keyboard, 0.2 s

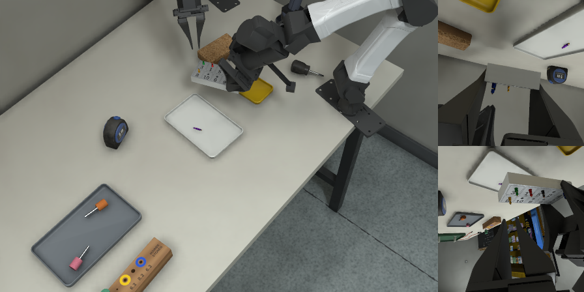R -109 953 944, 10 74 -67, 99 -2 12, 14. L -12 1017 876, -69 66 29, -38 0 -92, 60. Camera 1120, -4 83 55, 100 5 0

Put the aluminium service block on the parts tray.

L> x10
